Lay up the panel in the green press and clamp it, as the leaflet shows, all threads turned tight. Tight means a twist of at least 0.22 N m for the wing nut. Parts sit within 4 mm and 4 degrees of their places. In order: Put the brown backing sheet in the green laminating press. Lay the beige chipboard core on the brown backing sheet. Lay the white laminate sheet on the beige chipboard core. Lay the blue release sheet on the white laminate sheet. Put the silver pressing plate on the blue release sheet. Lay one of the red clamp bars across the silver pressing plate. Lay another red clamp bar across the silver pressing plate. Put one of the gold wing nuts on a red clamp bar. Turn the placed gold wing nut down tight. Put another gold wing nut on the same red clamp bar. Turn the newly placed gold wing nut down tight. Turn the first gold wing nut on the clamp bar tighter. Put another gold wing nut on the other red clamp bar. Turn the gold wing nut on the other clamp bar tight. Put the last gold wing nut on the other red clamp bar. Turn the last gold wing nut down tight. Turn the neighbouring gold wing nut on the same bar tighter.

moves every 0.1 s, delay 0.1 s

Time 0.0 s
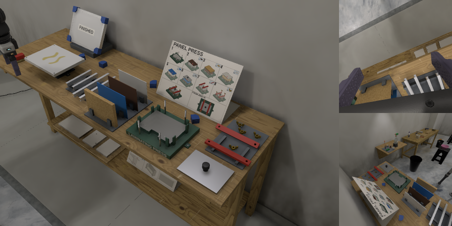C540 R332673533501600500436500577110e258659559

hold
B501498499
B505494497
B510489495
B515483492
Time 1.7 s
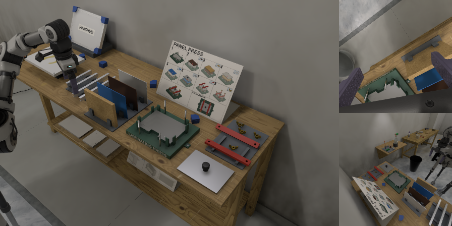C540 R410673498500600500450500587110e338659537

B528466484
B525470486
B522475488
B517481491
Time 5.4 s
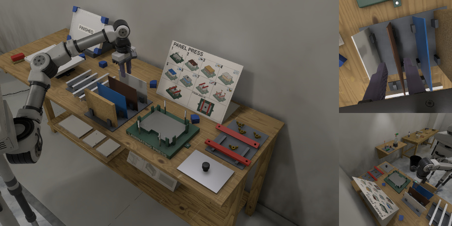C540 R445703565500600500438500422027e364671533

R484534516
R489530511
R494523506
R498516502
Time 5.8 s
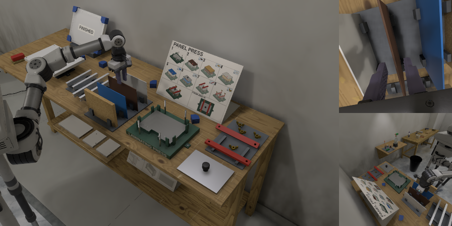C540 R439718572500600500438500422027e358678536

hold
R500502500
R500500500500500500473
hold
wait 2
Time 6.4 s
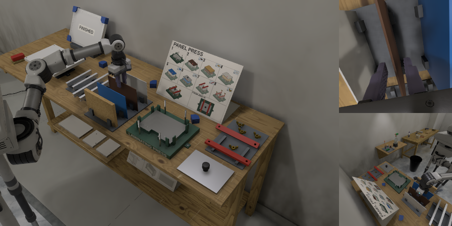C540 R439721572500600500438500422027e357679536

hold
hold
hold
hold
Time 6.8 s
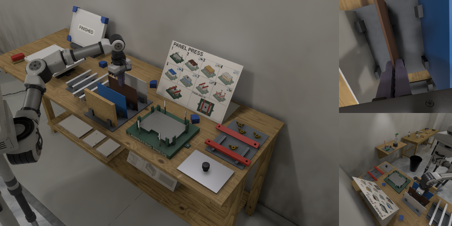C540 R439721572500600500438500422002e357679536

R500488500
R500475500
R500460500
R501451500
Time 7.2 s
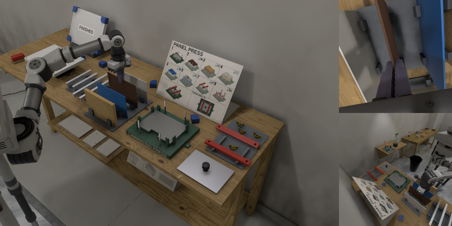C540 R439711572500600500438500422002e359674535

R502447498501500500500
R504448494503500499500
R511457482507500495500
R519469469512500490500e488490495
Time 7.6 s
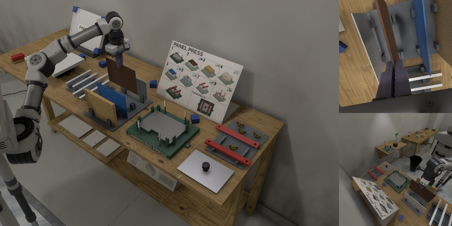C540 R441689568504600505438506422002e363665530

R524480462515500488500e483502501
R526489459516501486500e486508505
R527497457516501486500e490513507
R527504456517500485500e497518510
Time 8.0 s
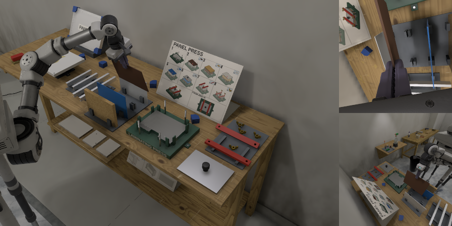C540 R452683551523593529442537428002e357667531

R527509457517500485500e500514508
R526514459517501486500e507513507
R525518460517501486500e514514507
R525521461516500486500e518509504
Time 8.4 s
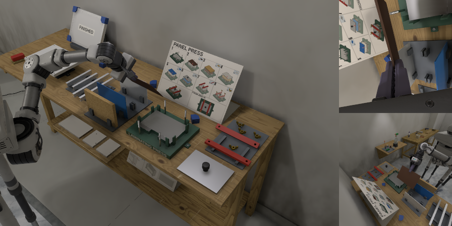C540 R464689533541575552453567442002e360674534

R524526464516500487500e526514505
R522531468516501487500e529515504
R520535471516501487500e529509501
R517537474515500487500
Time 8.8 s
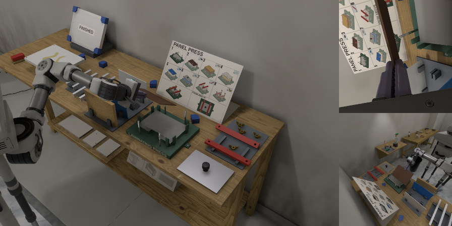C540 R474702518554550568468587461002e372678536

R516539476514500488500
R516539479514500489500
R514532484512500491500e540502488
R510523488508501493500e530501489
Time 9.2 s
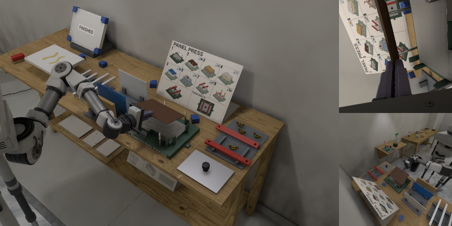C540 R481719509560526576484597480002e390680532

R505512494504501496500
R501504498501500499500
hold
hold
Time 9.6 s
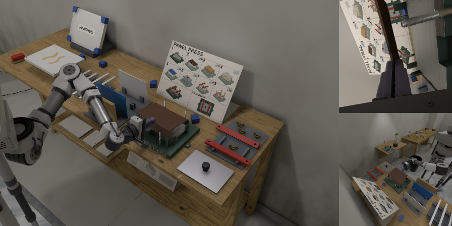C540 R482722508561521576487598484002e394680531

hold
R502510503503500497500
R503521505505499495500
R503524504505499496500
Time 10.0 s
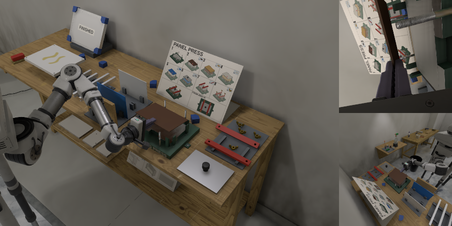C540 R483726509561516577490599487002e397683530

R501522503504500497500e514503493
R500518502503500498500e513496491
R500516501e511499493
R500514500500500499500e508505497
